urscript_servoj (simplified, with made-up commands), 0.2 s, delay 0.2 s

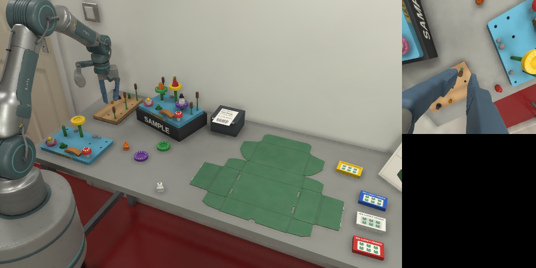R joints -11 33 95 1 53 -37, 594 109 127, -2 0 -100, -74 68 2, 24. Torso joints 134. Base. Camera -438 -874 901, 73 37 -57, 45 -89 -1
servoj([-0.1876, 0.5797, 1.6565, 0.0097, 0.9179, -0.6452])
rq_move(186)
set_torso([0.134])
set_base([0.000, 0.000, 0.0000])

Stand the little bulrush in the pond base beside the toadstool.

servoj([-0.1803, 0.6003, 1.6191, -0.0033, 0.9176, -0.6267])
